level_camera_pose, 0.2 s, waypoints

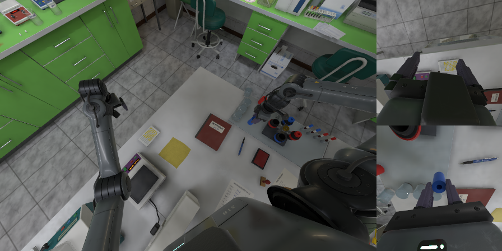R 397 682 309, -1 100 1, -39 0 -92, 33. L -379 586 305, -16 98 7, 84 10 53, 94. Camera 814, 0 93 36, 100 0 0
R599671327499600501461500408033 L405646326484598507584510553094

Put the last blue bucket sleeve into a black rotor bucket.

R608664321495600501467500406023 L405647326
